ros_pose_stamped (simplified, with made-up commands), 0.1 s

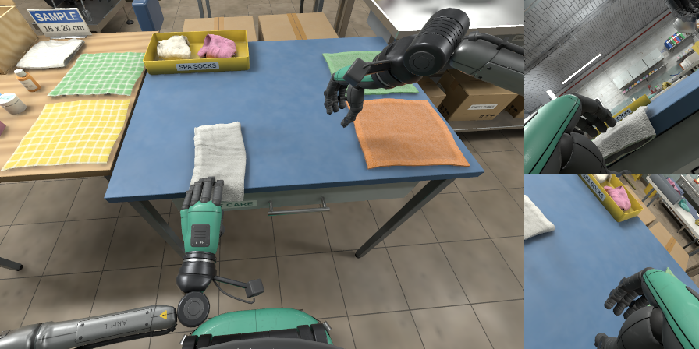R 521 -218 919, 0 0 -100, 94 34 0, 32, tips 15 24 124, 21 70 125, 4 70 125, -13 71 122, -27 72 109. L 400 55 799, 82 -8 -56, -56 4 -83, 58, tips 15 -10 124, 21 -83 125, 4 -84 125, -13 -84 122, -28 -86 109. Base. Head -5 47. Camera 132 -20 1268, 57 -5 -82, -8 -100 0
right_pose: {position: {x: 0.5211, y: -0.2183, z: 0.9191}, orientation: {x: -0.574, y: -0.819, z: 0.000, w: 0.001}}
right_gripper: {position: 0.0315}
right_thumb: {thumb_x: 0.0149, thumb_y: 0.0236, thumb_z: 0.1241}
right_index: {index_x: 0.0208, index_y: 0.0700, index_z: 0.1252}
right_middle: {middle_x: 0.0040, middle_y: 0.0702, middle_z: 0.1253}
right_ring: {ring_x: -0.0128, ring_y: 0.0705, ring_z: 0.1219}
right_little: {little_x: -0.0273, little_y: 0.0724, little_z: 0.1089}
left_pose: {position: {x: 0.4004, y: 0.0554, z: 0.7986}, orientation: {x: -0.599, y: 0.649, z: -0.348, w: 0.313}}
left_gripper: {position: 0.0582}
left_thumb: {thumb_x: 0.0150, thumb_y: -0.0101, thumb_z: 0.1244}
left_index: {index_x: 0.0209, index_y: -0.0830, index_z: 0.1253}
left_middle: {middle_x: 0.0036, middle_y: -0.0837, middle_z: 0.1250}
left_ring: {ring_x: -0.0126, ring_y: -0.0843, ring_z: 0.1218}
left_little: {little_x: -0.0276, little_y: -0.0857, little_z: 0.1089}
base: {forward: 0.0000, left: 0.0000, turn_left: 0.000}
head: {pan: -0.080, tilt: 0.820}

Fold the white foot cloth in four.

right_pose: {position: {x: 0.5212, y: -0.2184, z: 0.9190}, orientation: {x: -0.574, y: -0.819, z: 0.000, w: 0.001}}
right_gripper: {position: 0.0316}
right_thumb: {thumb_x: 0.0148, thumb_y: 0.0237, thumb_z: 0.1241}
right_index: {index_x: 0.0208, index_y: 0.0708, index_z: 0.1250}
right_middle: {middle_x: 0.0039, middle_y: 0.0706, middle_z: 0.1253}
right_ring: {ring_x: -0.0127, ring_y: 0.0706, ring_z: 0.1219}
right_little: {little_x: -0.0274, little_y: 0.0720, little_z: 0.1091}
left_pose: {position: {x: 0.4172, y: 0.0548, z: 0.7964}, orientation: {x: -0.587, y: 0.642, z: -0.368, w: 0.329}}
left_gripper: {position: 0.0584}
left_thumb: {thumb_x: 0.0151, thumb_y: -0.0098, thumb_z: 0.1244}
left_index: {index_x: 0.0209, index_y: -0.0826, index_z: 0.1254}
left_middle: {middle_x: 0.0035, middle_y: -0.0831, middle_z: 0.1251}
left_ring: {ring_x: -0.0126, ring_y: -0.0844, ring_z: 0.1217}
base: {forward: -0.0001, left: 0.0002, turn_left: 0.000}
